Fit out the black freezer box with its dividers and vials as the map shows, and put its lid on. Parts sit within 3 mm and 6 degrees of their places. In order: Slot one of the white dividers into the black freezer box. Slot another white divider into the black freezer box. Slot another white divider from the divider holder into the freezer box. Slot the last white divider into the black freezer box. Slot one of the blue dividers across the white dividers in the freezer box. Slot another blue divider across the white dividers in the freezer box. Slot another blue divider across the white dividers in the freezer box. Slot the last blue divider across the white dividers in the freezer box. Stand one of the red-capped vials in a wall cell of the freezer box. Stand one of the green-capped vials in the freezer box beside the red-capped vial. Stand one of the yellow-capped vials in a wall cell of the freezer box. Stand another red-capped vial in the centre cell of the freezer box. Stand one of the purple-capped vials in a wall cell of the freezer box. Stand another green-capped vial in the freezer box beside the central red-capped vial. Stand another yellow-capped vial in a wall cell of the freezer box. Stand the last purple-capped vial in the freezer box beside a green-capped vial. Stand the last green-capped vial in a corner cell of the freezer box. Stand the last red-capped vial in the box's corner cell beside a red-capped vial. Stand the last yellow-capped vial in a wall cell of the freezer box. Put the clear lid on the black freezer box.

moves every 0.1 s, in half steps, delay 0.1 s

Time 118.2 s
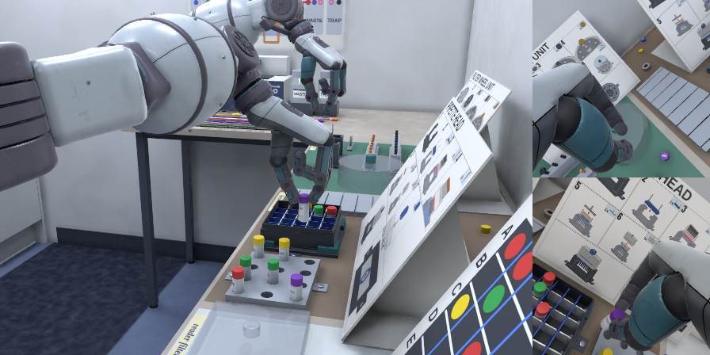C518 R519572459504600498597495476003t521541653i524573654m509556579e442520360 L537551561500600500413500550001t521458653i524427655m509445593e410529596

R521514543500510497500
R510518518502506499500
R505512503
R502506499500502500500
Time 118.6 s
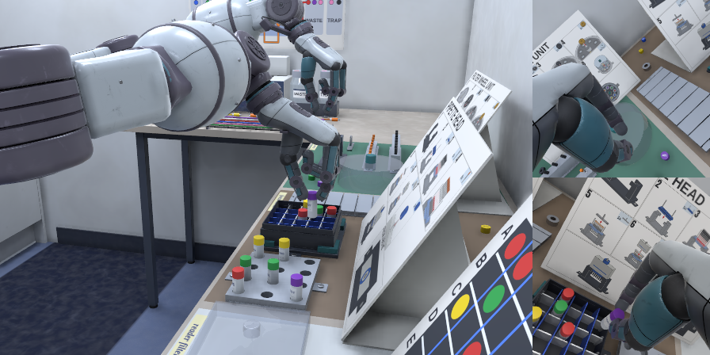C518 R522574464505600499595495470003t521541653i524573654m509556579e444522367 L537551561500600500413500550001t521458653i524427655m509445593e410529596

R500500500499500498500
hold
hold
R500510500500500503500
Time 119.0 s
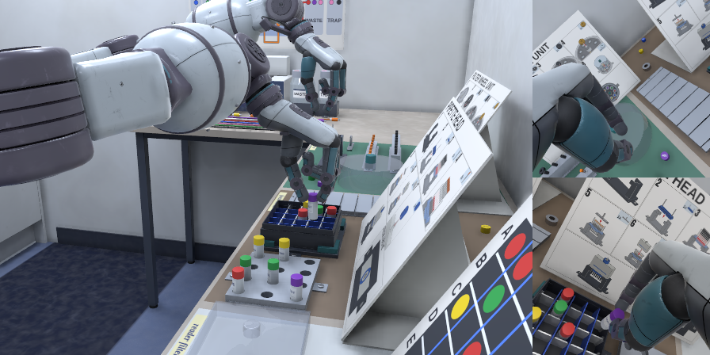C518 R522575464505600498595494470003t521541653i524573654m509556579e444522368 L537551561500600500413500550001t521458653i524427655m509445593e410529596

R502520499501500504500
R500528500501500504500
R502530499500500503500
R500532500e503512503
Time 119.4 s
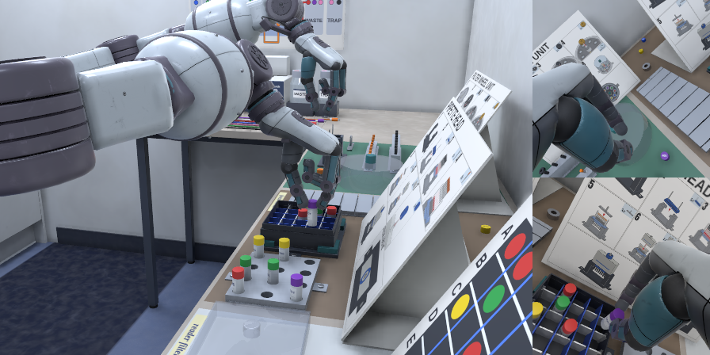C518 R522579464503600498595497470003t521541653i524573654m509556579e445524368 L537551561500600500413500550001t521458653i524427655m509445593e410529596

R500530500e503510503
R500528500e500508497
R499530498
R500522500
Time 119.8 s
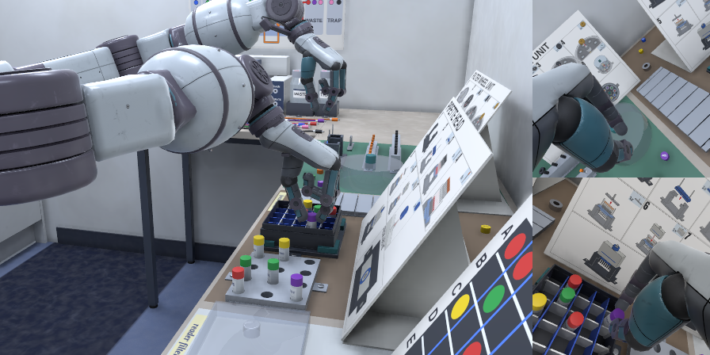C518 R522585464503600498595497470003t521541653i524573654m509556579e445527368 L537551561500600500413500550001t521458653i524427655m509445593e410529596

R500516500t502509497i501491497
Rt500503499i500497499
Rt500499500i500501500
hold
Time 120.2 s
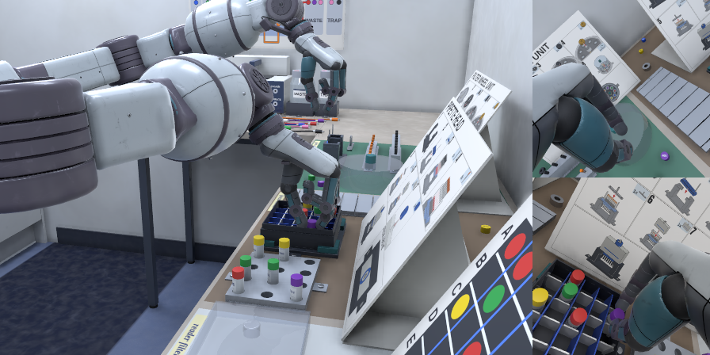C518 R522587464503600498595497470004t521541653i524575655m509556579e445528368 L537551561500600500413500550001t521458653i524427655m509445593e410529596

Rt500499500
Rt500499500i500501500
Rt500497500i500502500
hold
Rt499497500
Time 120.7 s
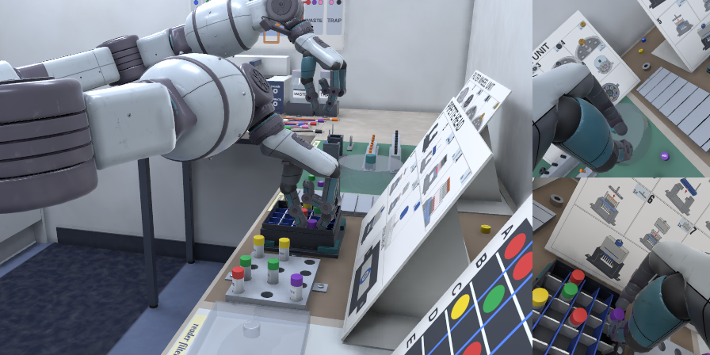C518 R522587464503600498595497470007t522539652i524576655m509556579e445528368 L537551561500600500413500550001t521458653i524427655m509445593e410529596

hold
hold
R500484500
R499466498500496500500
R494450487500468500500i500501500m500499502
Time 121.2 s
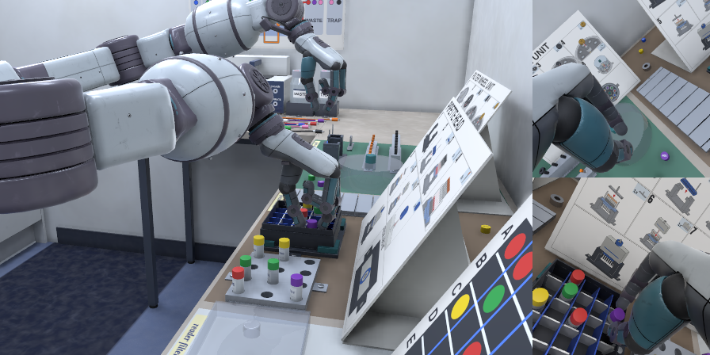C518 R522586464503600498595497470010t521537652i524577655m509556579e445527367 L537551561500600500413500550001t521458653i524427655m509445593e410529596

R485450470500438500500t500499500i499503500m500501505e476484407
R474466448502422499500t500499501i499503500m500500506e465498372
R468484435503418500500t500499501e457518363
R464502431503418500500i500501500m500497506e454538369
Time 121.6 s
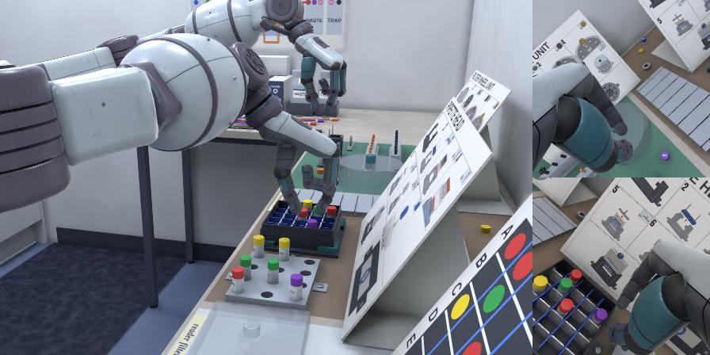C518 R519578459504600498600496504012t521536653i523580655m509556584e441525353 L537551561500600499413500550001t521458653i524427655m509445593e410529596

R467504431503418500500t500499500i500501500m500499506e450542380
R464506433503420500500m500500506e453546398
R467504434504422502500m500500503e457548416
R468506435503424503500m500500502
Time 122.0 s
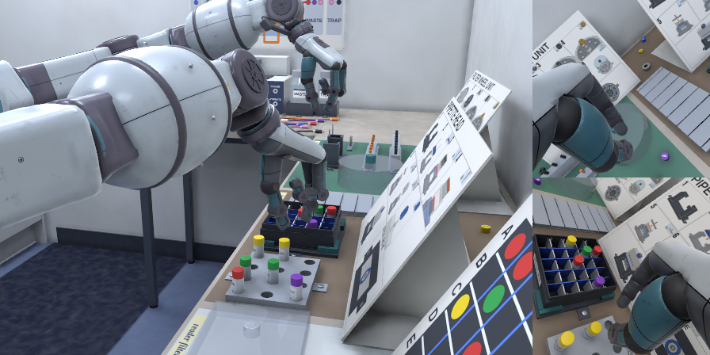C518 R511578444504600502578496562013t521535653i523581655m509554591e430535326 L537551561500600500413500550001t521458653i524427655m509445593e410529596

R470506437501424502500
R472512445503432500500
R477524454503446503500
R486530468503468503500
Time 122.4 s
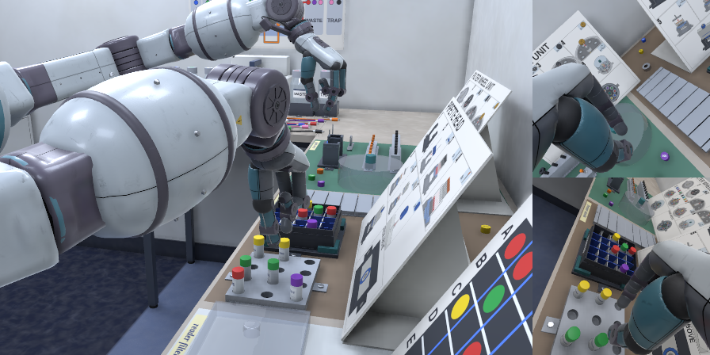C518 R505580433503600505540494591013t521534653i523581655m509554592e425546318 L537551561500600500413500550001t521458653i524427655m509445593e410529596

R493526485500484503500e493518495
R496516495e499500498
R498506501e501496502
hold
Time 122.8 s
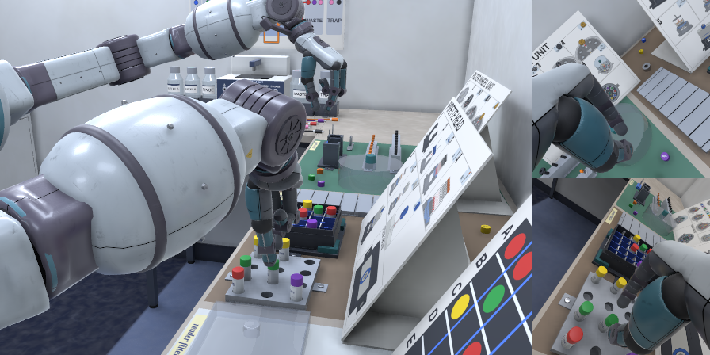C518 R504584430502600506530494595013t521534653i523581655m509554593e424548317 L537550561500600500413500550001t521458653i524427655m509445593e410529596

hold
hold
R502514499
R503526500
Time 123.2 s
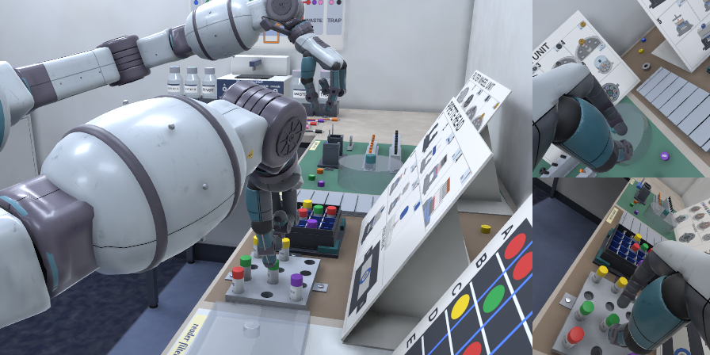C518 R504584430501600505530495595013t521534653i523581655m509554593e425548317 L537551561500600500413500550001t521458653i524427655m509445593e410529596

R503530500
R503520500
hold
R500502500
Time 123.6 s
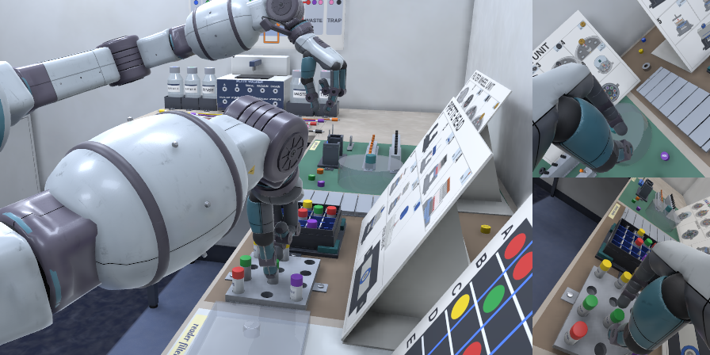C518 R504589429501600505530495595013t521534653i523581655m509554593e425551318 L537551561500600500413500550001t521458653i524427655m509445593e410529596

R500500500t501502500i500499500
Rt500505500i500496500
Rt500505500
Rt500505500i500496500
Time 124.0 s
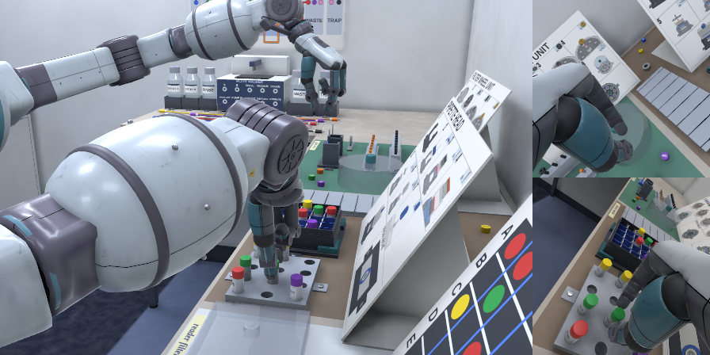C518 R504589429501600505530495595007t521538653i523578655m509554593e425551318 L537551561500600500413500550001t521458653i524427655m509445593e410529596

Rt500504500i500496500
Rt500504500i500496500
Rt500501500i500499500
Rt501505498i501495498m500500499
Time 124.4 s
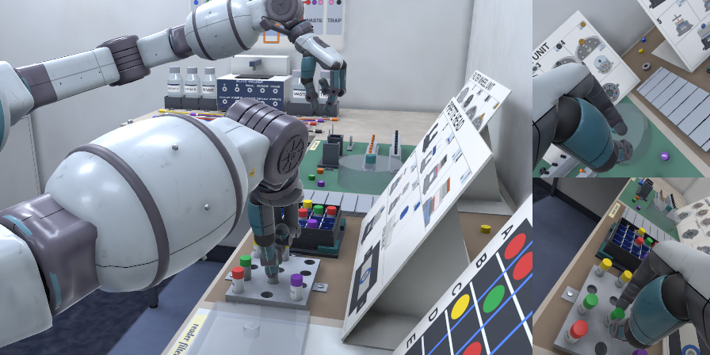C518 R504589429501600505530495595004t521541654i524576655m509554593e425551318 L537551561500600500413500550001t521458653i524427655m509445593e410529596

Rt501511496i502490496m500499496
Rt501514496i502487496
R500498500t501513496m500500496
R500482500m500500496
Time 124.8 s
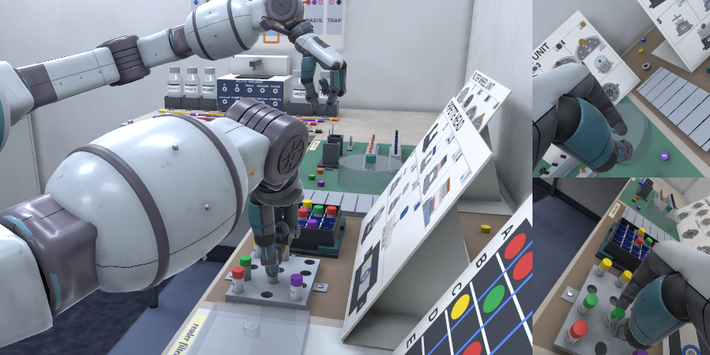C518 R504589429501600505530495595001t521543653i524575654m509553589e425551318 L537551561500600500413500550001t521458653i524427655m509445593e410529596

R501464502m500500496
R501438507m500500496e505466506
R501424517e512454514
R508428546t502511497m500500496e524454535
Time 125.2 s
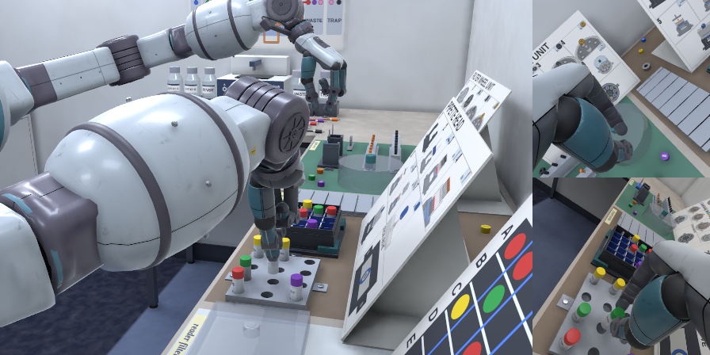C518 R505581430501600505530494595001t521543653i524575655m509554584e425548318 L537550561500600500413500550001t521458653i524427655m509445593e410529596

R512452579e539468558
R517476604e545476574
R518494611m500501498e545486580
R520498612e543488587
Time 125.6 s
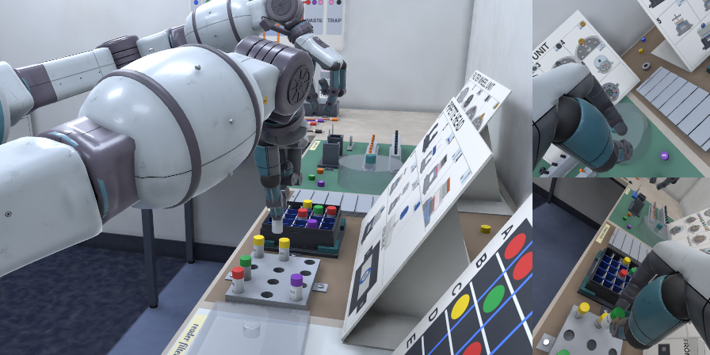C518 R508572449501600505530495595001t521543653i524575654m509554580e434539333 L537551561500600500413500550001t521458653i524427655m509445593e410529596

R518500611e541490591
R517498609e536490588
R516504605e530494585
R514508588e524498574
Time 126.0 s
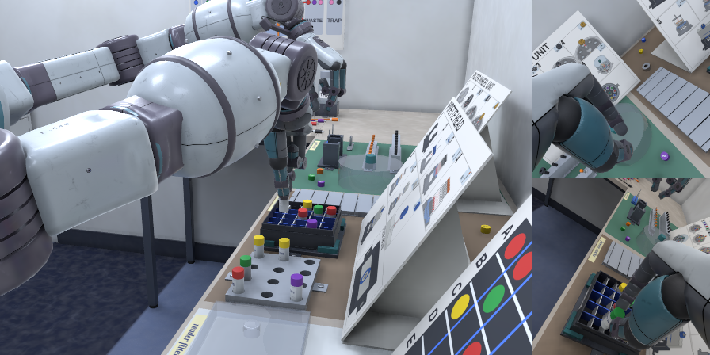C518 R510572468501600505530495595002t521543653i524575654m509555579e440538347 L536551561500600500413500550001t521458653i524427655m509445593e410529596

R512512563e516500555
R506514535
R502514512
hold
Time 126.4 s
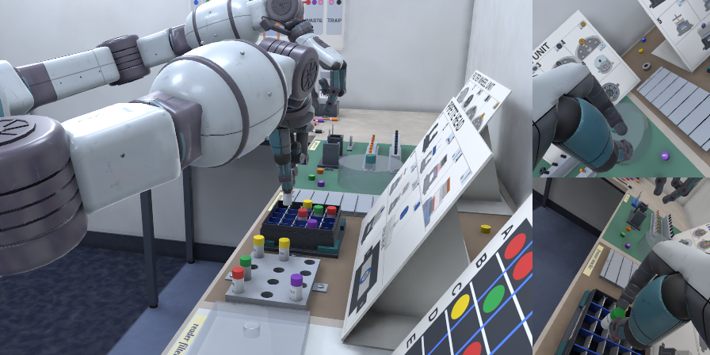C518 R512574480501600505530495595002t521543653i524575654m509555579e444538359 L537551561500600500413500550001t521458653i524427655m509445593e410529596

R502504499
R500500500502498499500
hold
hold
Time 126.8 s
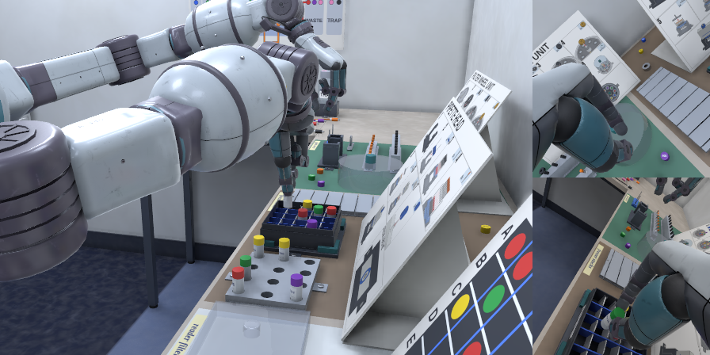C518 R512575480502600506530494595002t521543653i524575654m509555579e444539359 L537551561500600500413500550001t521458653i524427655m509445593e410529596

R500498500
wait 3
R500498500
hold
hold
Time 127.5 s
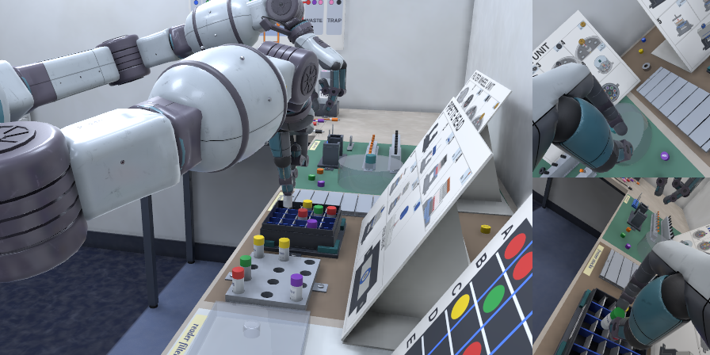C518 R512575480502600506530494595002t521543653i524575654m509555579e444539359 L537551561500600500413500550001t521458653i524427655m509445593e410529596

hold
R503510500
R504520499499500498500
R504528499
R504528499
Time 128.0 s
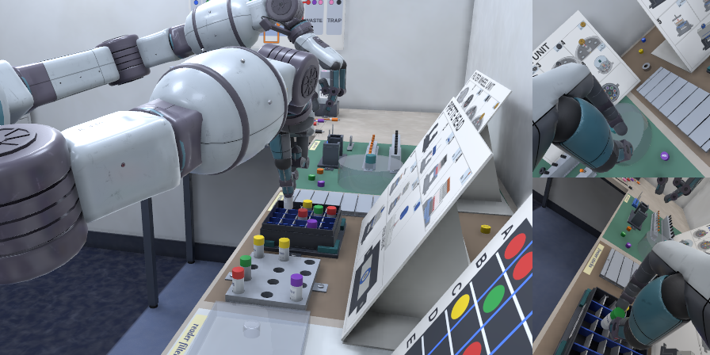C518 R513577480502600505529494595002t521543653i524575654m509555579e444540359 L537551561500600500413500550001t521458653i524427655m509445593e410529596

R503532500
R500532500e500510497
R500532500
R500528500
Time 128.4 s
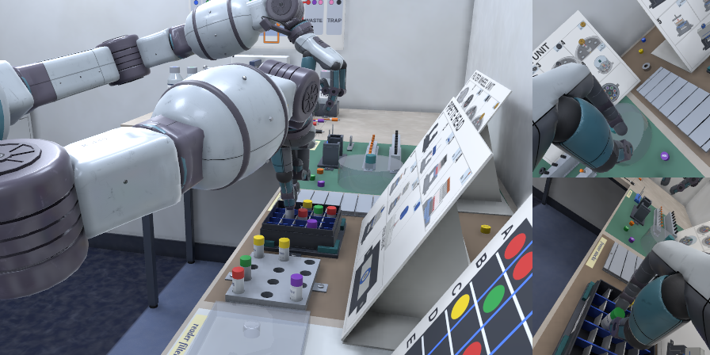C518 R513583480502600505529495595002t521543653i524575654m509555579e444543358 L537551561500600500413500550001t521458653i524427655m509445593e410529596

R500522500
R500514500t501509497i501491497m500501499
R500508500t500503499i500497499m500501500
Rt500499500i500501500m500499500
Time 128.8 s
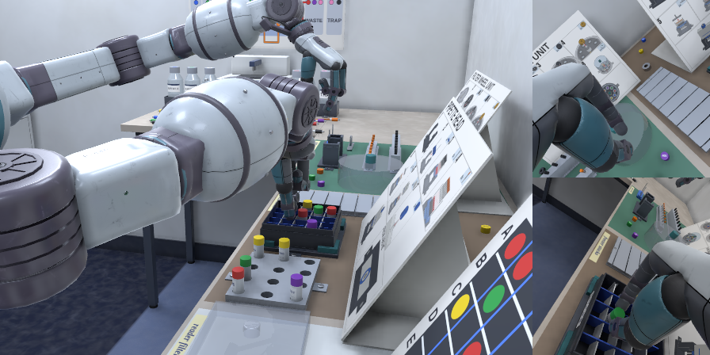C518 R514587480502600505530494595002t521542653i524575654m509555579e444545358 L537551561500600500413500550001t521458653i524427655m509445593e410529596

Rm500499501
Rt500499500i500501500
hold
Rt501497500i500502500
Ri500503500
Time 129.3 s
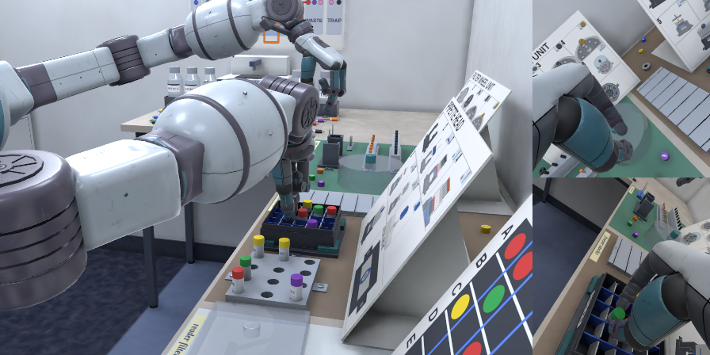C518 R513587480502600505530494595005t521540653i524577655m509555580e444545358 L537551561500600500413500550001t521458653i524427655m509445593e410529596

Rt500498500i499502500
Rt500498500i500501500m500499506
Rm500499509
Rm499500509
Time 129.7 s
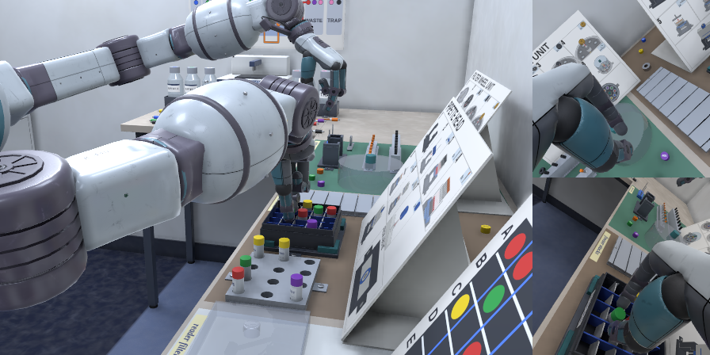C518 R513588480502600505530494595009t522537653i523579655m509554583e444545358 L537551561500600500413500550001t521458653i524427655m509445593e410529596

hold
Rm500500503
Rm500500503
Rm500501503
R500492500
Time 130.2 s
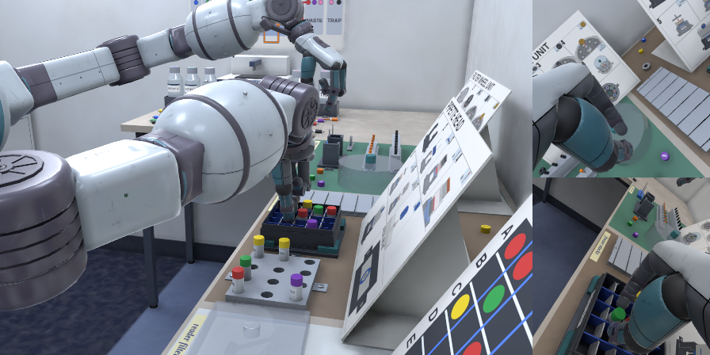C518 R513587480502600505530494595009t522537653i524580655m509554592e444545358 L537551561500600500413500550001t521458653i524427655m509445593e410529596

R499476498
R498458488
R494446468500502500500
R492456441t500498500i499502500e483474446
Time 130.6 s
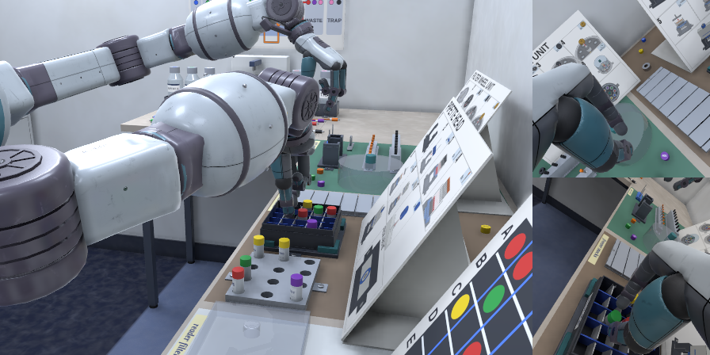C518 R513582478503600505530494595010t522537653i524580655m508555593e443542356 L537551561500600500413500550001t521458653i524427655m509445593e410529596

R490478411e475488424
R488500394e470506415
R489508391e466516414
R489514410500502503500e469516429
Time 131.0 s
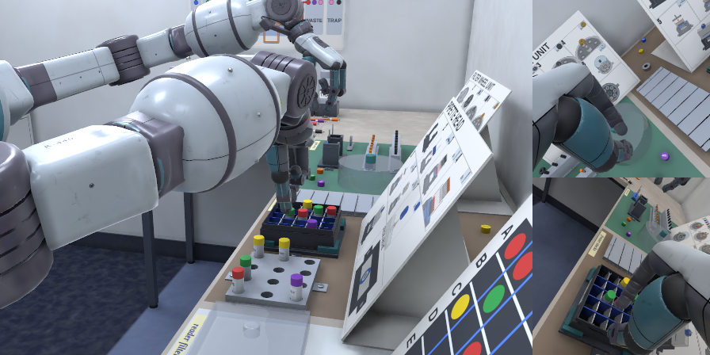C518 R511578464503600505530494595012t521535653i523581655m508555593e439541344 L536550561500600499413500550001t521458653i524427655m509445593e410529596

R492524436e477520451
R494528465e487516472
R497526484e494514487
R500514497e499508498
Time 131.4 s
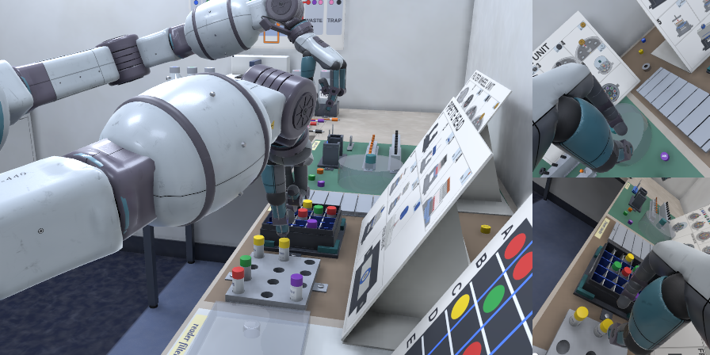C518 R509582449502600505531494595013t521535653i523581655m508555593e434545333 L536550561500600500413500550001t521458653i524427655m509445593e410529596

Re499500498
R500502500
hold
hold
